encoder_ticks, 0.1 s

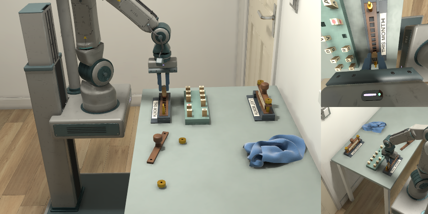R joints -44 -9 -53 139 -9 46 -92, 336 -61 861, 0 0 -100, -100 0 0, 17. Torso joints 368. Camera 405 -1619 1594, -5 88 -47, 100 3 -4
1547,1948,1448,3630,1941,2576,999,17,368

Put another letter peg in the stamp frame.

1547,1950,1446,3631,1944,2574,997,0,368
